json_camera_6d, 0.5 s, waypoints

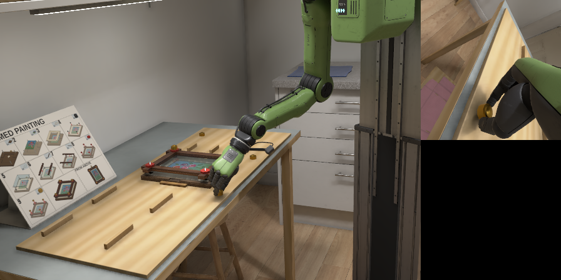R 27 155 1539, -30 81 50, -54 29 -79, 9, tips 16 29 124, 16 63 125, 6 43 72, -10 40 63. Base. Camera 648, -7 -95 -30
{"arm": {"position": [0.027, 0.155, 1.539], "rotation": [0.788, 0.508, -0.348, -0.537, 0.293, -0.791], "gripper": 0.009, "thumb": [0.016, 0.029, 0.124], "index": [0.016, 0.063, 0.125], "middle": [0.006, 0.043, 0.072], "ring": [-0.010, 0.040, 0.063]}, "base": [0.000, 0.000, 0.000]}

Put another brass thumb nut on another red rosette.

{"arm": {"position": [0.001, 0.084, 1.580], "rotation": [0.697, 0.512, -0.501, -0.701, 0.344, -0.624], "gripper": 0.000, "thumb": [0.016, 0.038, 0.122], "index": [0.016, 0.055, 0.123], "middle": [0.006, 0.044, 0.067], "ring": [-0.010, 0.041, 0.058]}, "base": [0.000, 0.000, -0.001]}
